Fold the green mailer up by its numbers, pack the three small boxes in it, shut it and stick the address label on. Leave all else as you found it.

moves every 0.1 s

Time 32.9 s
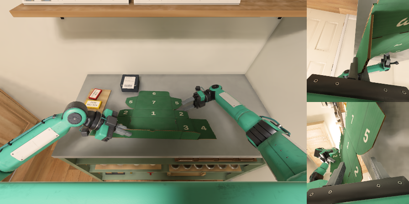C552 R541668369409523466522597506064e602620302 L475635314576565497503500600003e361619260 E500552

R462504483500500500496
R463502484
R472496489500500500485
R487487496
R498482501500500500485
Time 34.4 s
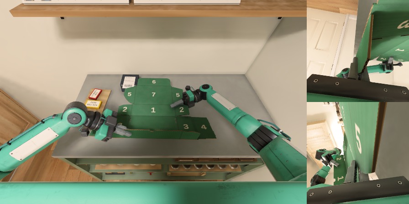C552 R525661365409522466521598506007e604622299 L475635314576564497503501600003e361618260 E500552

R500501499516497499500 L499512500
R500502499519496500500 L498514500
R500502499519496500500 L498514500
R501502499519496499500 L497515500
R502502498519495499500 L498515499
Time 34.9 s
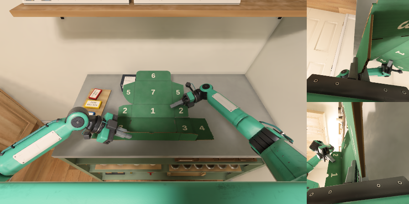C552 R524661365409528470516592537005e605623297 L475643315578563498503500600003e361619257 E500552

R503502497519496499500e507496499 L499515499500500502500
R503502497520496498500 L500516499
R503503497520497498500 L500516499
R503504497520497499500 L500516500
R503504496519497499500 L500516500
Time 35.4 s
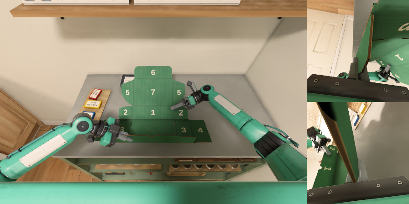C552 R525663364409534475509574566003e609624293 L475653315578563498503500600003e363622255 E500552

R503503496519498498500 L500516499
R503505495520499499500 L501516499
R504505494520499499500 L502516499499499503500
R504505494519499499500 L502516499499499502500
R503505494519499500500 L501516500
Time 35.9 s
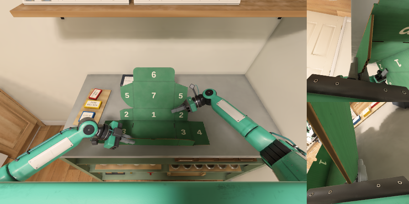C552 R525665361409538484505548588003e613627286 L476662316577564498502500600003e365625254 E500552

R503506494520499500500 L501516500
R503507494520500501500 L502515499
R504508493519500501500 L502515499
R504507492519500502500 L502515499500499500500
R504507492519500502500e505507483 L502516499
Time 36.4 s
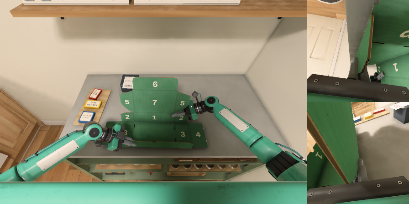C552 R526670357408540496502515599003e616631276 L477671316576565499502499600003e368628253 E500552

R504507493518500503500e504506484 L503514499499498499500
R503504496512500502500e500505490 L502508499
hold
hold
hold
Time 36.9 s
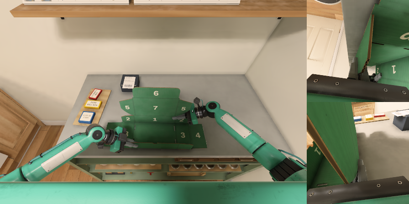C552 R527672355408540501501499600003e617632272 L478675317576565499501499600003e370630253 E500552

L499499499499499499517
hold
L499499499
L500499499500500499500
L488499499502500500500
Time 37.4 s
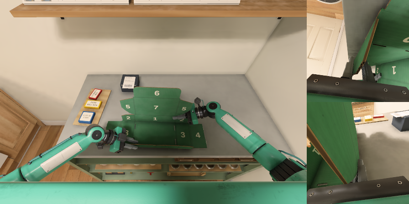C552 R527672355408539502502498600002e617632272 L478675317576565499501500600020e370630252 E500552

L466499498506500502500
L451499496509501502500
L448499496510501502500
L447499497510500503500
L449499497510500503500
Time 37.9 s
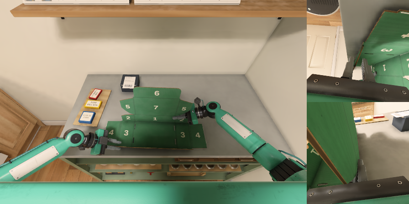C552 R527672355408538502501498600002e618632272 L453675316573567509502485599020e355615242 E500552

L462504490511501503488
L484514477513500502500
L507515476510499501500
L522507487505500501500
L529502497
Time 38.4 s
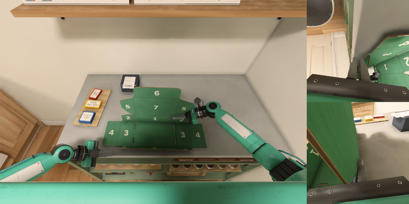C552 R527672355408538502501498600002e618632272 L448680308571567521503467594005e351608233 E500552

L532501499
L525499504500499500525
L514496511
L510494515500500500540
L513494514500501500526
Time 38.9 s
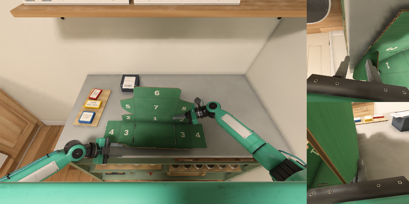C552 R528672355408538502502498600002e617632272 L459679312571567521503467594051e358619236 E500552

L523495510500500500520
L532497505
L537498501500500500500
L537500495
L528500494
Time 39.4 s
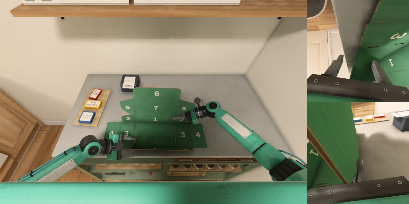C552 R527672355408538501501498600002e617632272 L475678314571567521503468595071e369631240 E500552

hold
hold
L500499499
L500499499500500500460
L500499499500500500460
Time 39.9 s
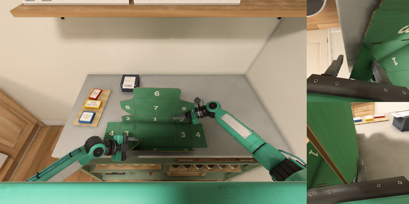C552 R527672355408538501501498600002e617632272 L479678314571567521503468595063e372633240 E500552

L500500499500500500460
L500500499500500500470
hold
hold
L490499501500501499524e490491504
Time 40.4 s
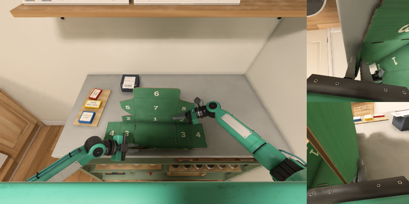C552 R528672355408539502501498600002e618632272 L478678314571567521502468595012e372633239 E500552

L472497503500501498500e476478504
L458496506500501497540
L456496508499501496522
L462497515495502495495
L471498524491502493500
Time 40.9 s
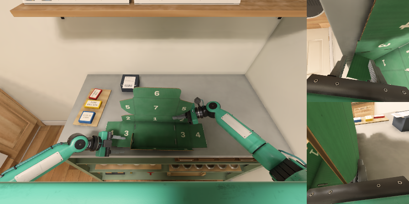C552 R528672355408538502501498600002e618632272 L459677319576563517503471596055e359619242 E500552

L478499530488502491478
L480499532486502490500
L482498533486502490487
L482498534486501490500
L486498525489501492500
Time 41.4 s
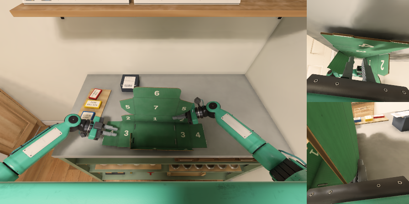C552 R527672355408538502501499600002e617632272 L447676337587550500502495600020e365624254 E500552

L494498511
L500499501499500500500
hold
hold
hold
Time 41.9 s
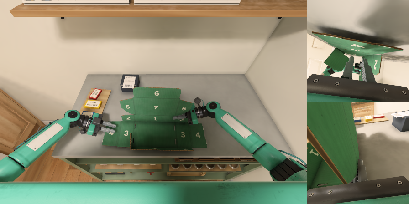C552 R527672355408538502501498600002e618632272 L446676340588547497503500600020e366625257 E500552

L498498515500500498490
L496497531500501495487
L497497538500501495500
L499498538500500497500
L501499537
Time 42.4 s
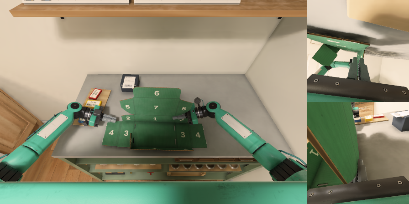C552 R527672355408538502501499600002e617632271 L444675355591541497504500600004e375628270 E500552

L505500533
L516500520
L526500505
L530500498
L528500496500500500526
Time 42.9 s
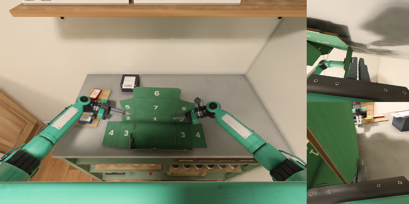C552 R527672355408538502501498600002e617632271 L454676365591541497503500600004e383630279 E500552

L519501489500500498500
L509501483500500497540
L509500481500500496526
L516499484500500495520
L527499489500500494500
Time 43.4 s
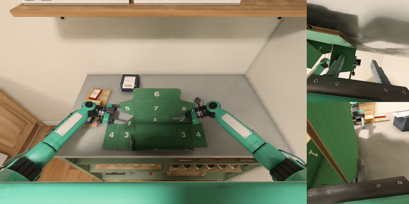C552 R528672355408539501500498600003e618632272 L463677358593536496504500600071e385634273 E500552

L535499493500500494500e516510500
L538498498500500494500e520509505
L534498502500499495500
L521499502500499497500
R499499499501500501500
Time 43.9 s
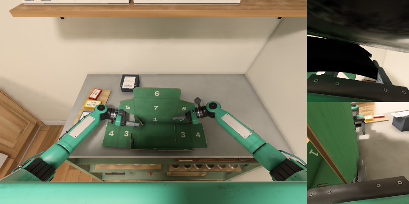C552 R527672355408538502501499600002e617632271 L479677357596527497503500600071e393639274 E500552

hold
L499499499500500500460
L500499499500500500460
L500499499500500500460
L500499499500500500473
